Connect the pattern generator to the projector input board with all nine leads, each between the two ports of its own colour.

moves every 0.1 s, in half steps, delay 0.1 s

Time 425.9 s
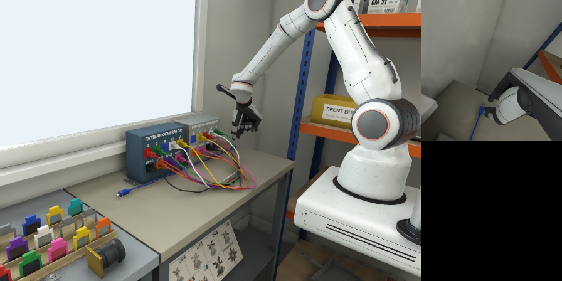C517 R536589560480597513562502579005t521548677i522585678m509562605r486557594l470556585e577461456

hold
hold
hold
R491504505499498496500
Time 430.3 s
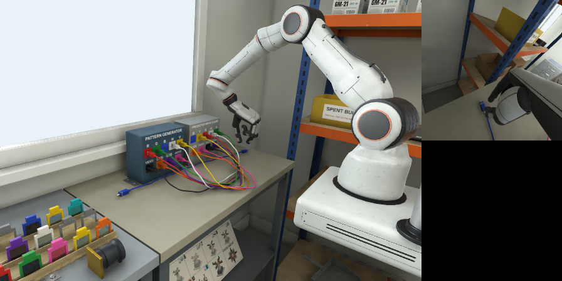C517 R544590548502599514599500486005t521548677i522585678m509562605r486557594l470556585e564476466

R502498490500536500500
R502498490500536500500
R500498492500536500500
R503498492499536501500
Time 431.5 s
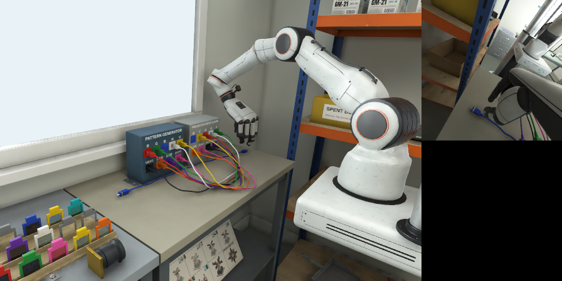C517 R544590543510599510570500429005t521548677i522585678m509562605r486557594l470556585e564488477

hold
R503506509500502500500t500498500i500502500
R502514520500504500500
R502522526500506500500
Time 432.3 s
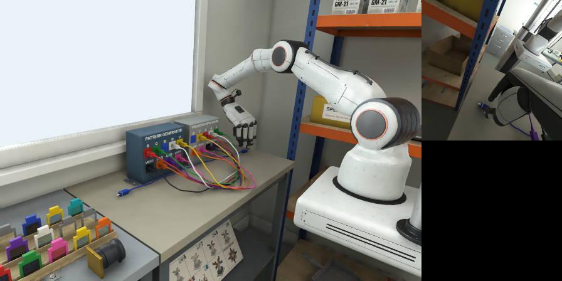C517 R545597549511599509567500425007t521546677i522586678m509562605r486557594l470556585e563498482

R500514500
R501510499
R501508499
hold
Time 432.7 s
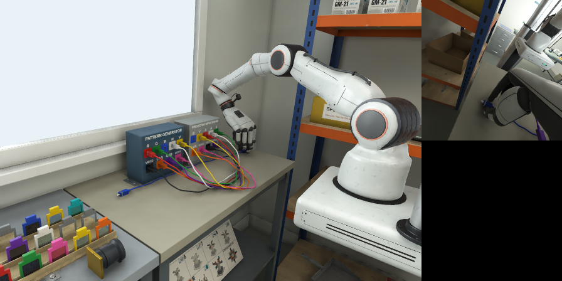C517 R545601550510599509566500425007t521546677i522587678m509562605r486557594l470556585e563500483

hold
hold
R501502499
hold
Ri499501500
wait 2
R500504497t501506500i501495500
hold
Rt500506500
R500504500t500505500i501493500
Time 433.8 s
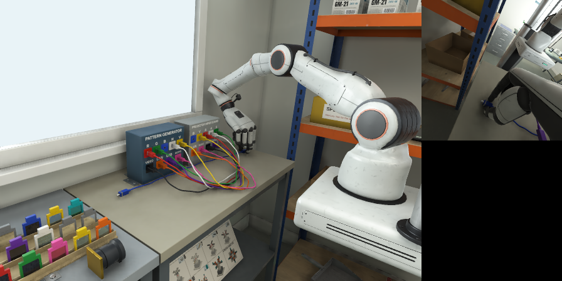C517 R545601549510599509566500425002t522551677i522585679m509562605r486557594l470556585e563500483

Rt500500499
Rt501505498i501493497r500500499
Rt501514495i502484494m500500496r500500496l500501497
Rt502524491i503477490l501500496
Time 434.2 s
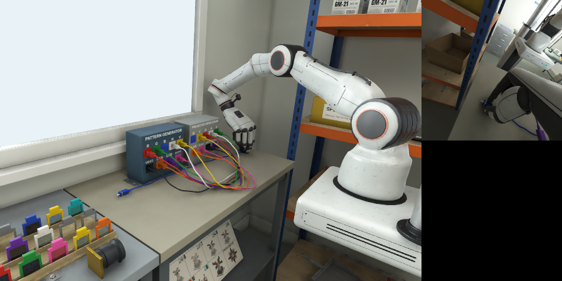C517 R545601549510599509566500425000t522551677i523583679m509562605r486557594l470556585e563500483

Rt502525491i504476490m500500495r500500496l501501496
Rm500500495r500500496l501501496
Rt503523492r500500496
Rm500500496r500501496l501501497
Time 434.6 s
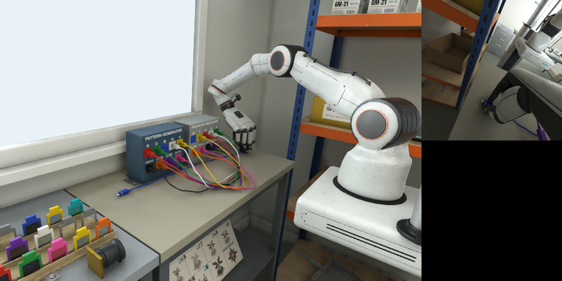C517 R545601549510599509566500425000t521553676i522582678m509562599r486557589l470557580e563501483

Rm500500496r500501496l500501497
R500494500
R500480500m500500496r500501496l500501497
R503462497t503520493i504479492m500500496r500501496l500501497
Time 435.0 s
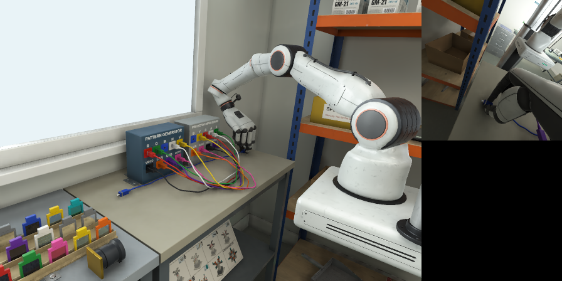C517 R545601549510599509566500425000t521553676i522582678m510562595r486558584l470558576e563500483

R509448492500496500500t502513496i502486495m500500496l500501497
R512450483500488500500t502510497i502489496m500501497r499502498l500501498
R515458472501478499500t502511497i502488496
R507464461501470499500t502514496i502485495m499501499r499502499
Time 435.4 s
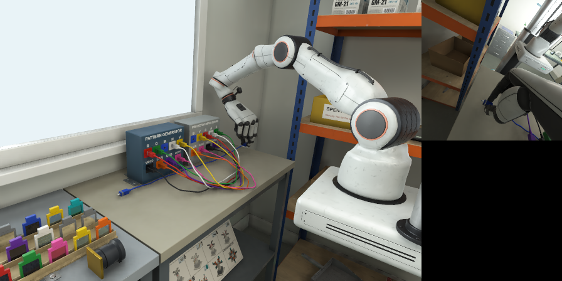C517 R546592548509599510570501428000t521553676i522583678m510563590r486559580l469559573e564492479

R489466453500466500500t502516495i502482494
R475466452499464499500t502519493i503480493
R472466452500464497500t503521493i504478492
R472468452501464499500t503524491i504476490
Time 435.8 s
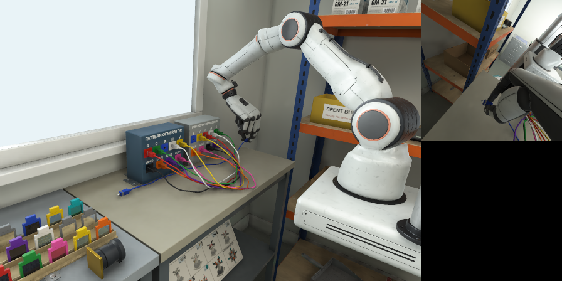C517 R544584539506599513586502448000t521553676i522582678m509564589r485561579l469560572e565477468

R473468451500464500500
R473468451499466499500
R472470452500466497500i504476491
R472474452500464500500
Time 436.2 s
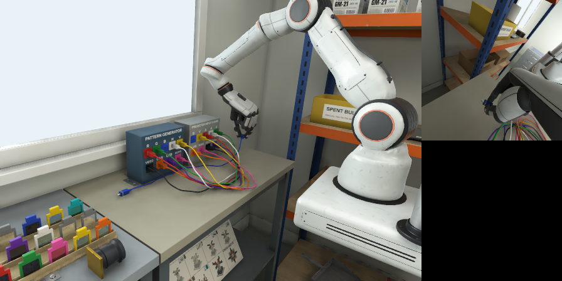C517 R538578529502599515596501474000t521553676i522582678m509564589r485561579l469560572e565466456

R473478454500464500500
R473480454500466500500
R472482452500466500500
R472486452500464500500
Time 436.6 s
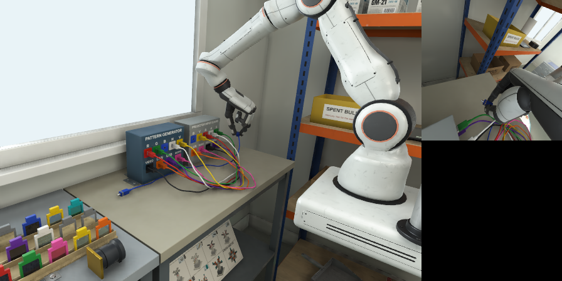C517 R531573519499599515600501501000t521554676i522582678m509564589r485561579l469560572e568459445

R471490451500464500500
R471492451500464500500
R472496452500464500500
R472500452500466500500
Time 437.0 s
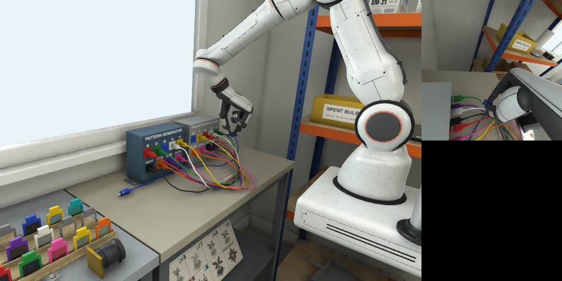C517 R524571508495599515596501529000t521554676i522582678m509564589r485561579l469560572e571454435

R471502451499466501500
R471502451499464501500
R470504454500464500500
R462506462501466501500
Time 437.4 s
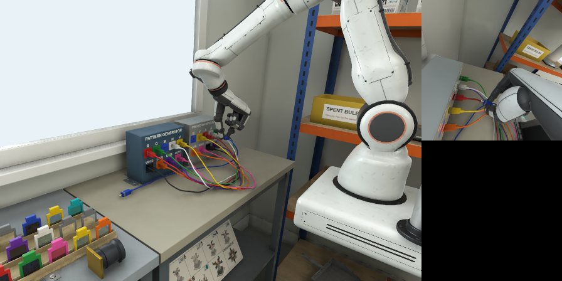C517 R517571498491599512584501554000t521554676i522582678m509564589r485561579l469560572e574451428

R451510474500466503500
R445512494499474501500
R443514518499486501500
R451514529t503520493i504478492
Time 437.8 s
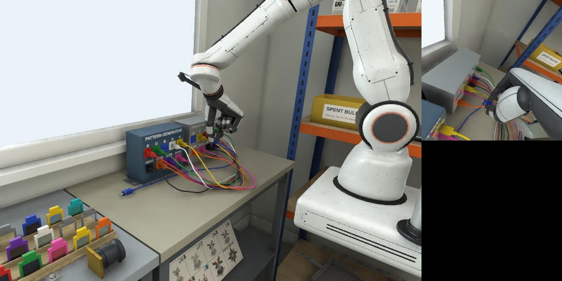C517 R506574492488599510569501573000t521554676i522582678m509564589r485561579l469560572e573451425

R467508526t503522492i504477491
R482502516t504523492i505475491
R496498507501500501500t503520493i503478492
Rt503512496i502486495m500501499r500501499
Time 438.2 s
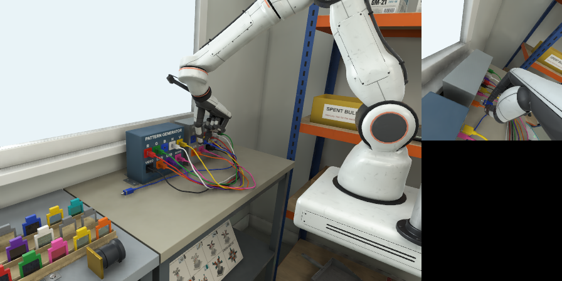C517 R497576497488599509567501574000t521554676i523582678m509564589r485561579l469560572e566455429

Rt502509497i500489496
Rt503510497
R498500504
R491500511
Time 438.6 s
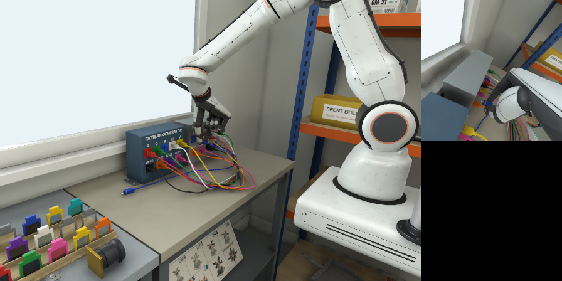C517 R497576497488599510567501574000t521552676i522582678m509565588r486561579l469560572e566455429

R490500515
R490500512
R493500510
R493498507
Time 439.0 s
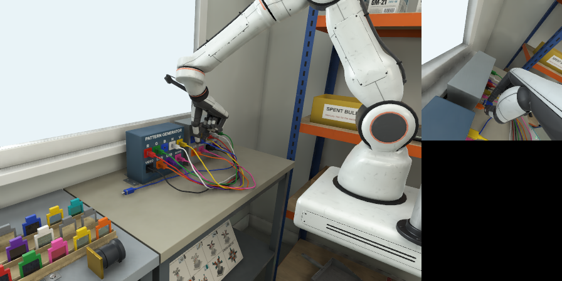C517 R495576500488599510567501574000t521552676i522582678m509565588r486561579l469560572e564456431

R494498505
R494498505
hold
R500498503t503512496i502488496m500500501
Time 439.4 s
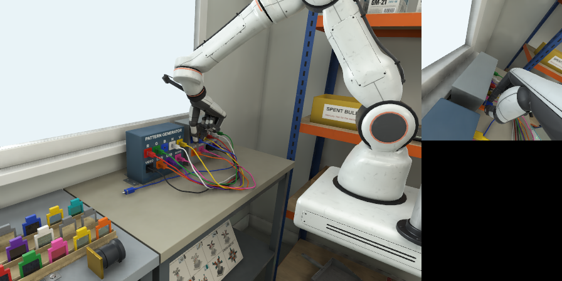C517 R493576501488599510567501574000t521552676i522582678m509565588r486561579l469560572e562457431

Rt504515495i502486495
Rt505517494i503483494
Rt505519494i503481493
Rt505522493i504478492
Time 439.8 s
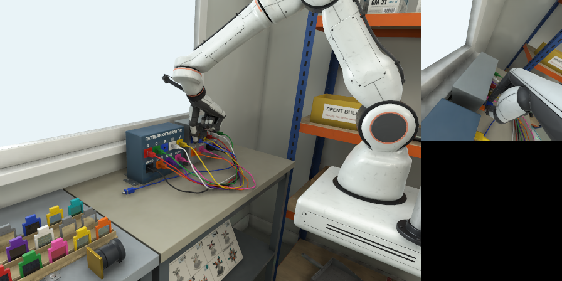C517 R493576502488599510567501574000t520553676i522582678m509564589r486561579l469560572e562457431

Rt505524492i504476491
hold
R499498501501502501500
R499498501501504501500
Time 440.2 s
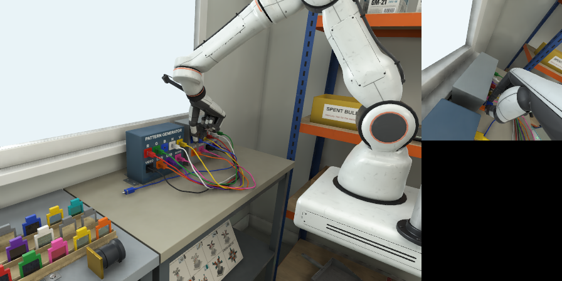C517 R493576502488599510567501574000t520553676i522582678m509564589r486561579l469560572e562457431

R497498503500506500500
R496496504
R496496504501504501500
R496498504t507523492
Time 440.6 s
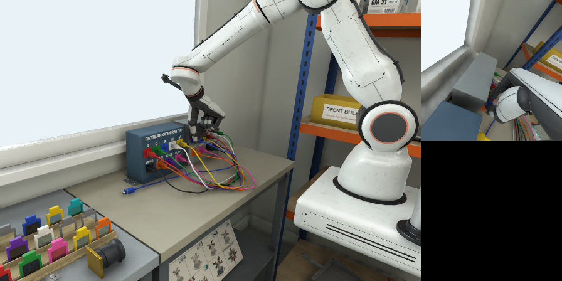C517 R492576502488599510570501572000t519554676i522583678m509564589r486561579l469560572e561458432

hold
hold
R499498501t506517494i503481493
R500498500t502506498i501494498
Rt500499500i500501500
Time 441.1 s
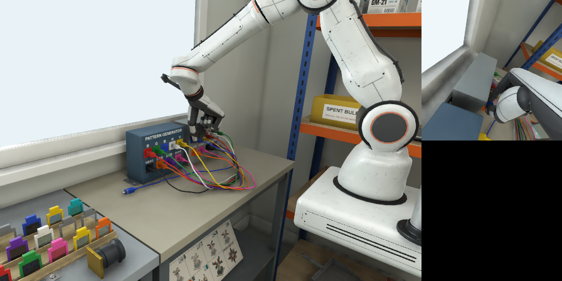C517 R492576502488599511571501571000t519554676i522583678m509564589r486561579l469560572e561458432

R501498499t500499500i500501500
R510502493499500499500t500498500i500501500
R519504488497502497500t500498500i499502500
R522506485497502497500t500497500i499503500
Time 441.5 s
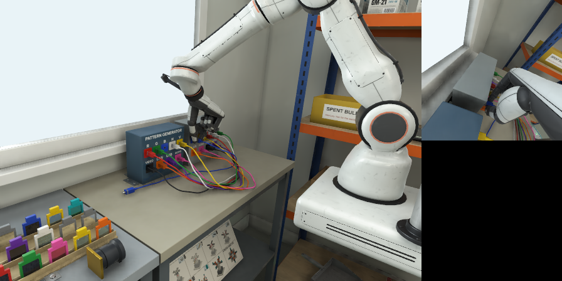C517 R493576501488599511570501571002t519552676i522584678m509565589r486561579l469560572e561458432

R520504487496502498500i499505500
R514502492t501498500i500502500m500499502r500499502l500499502
Rt501498500i500499500m500498507r500498506l501498505
Rt502498500m500498510r500495507l502495506
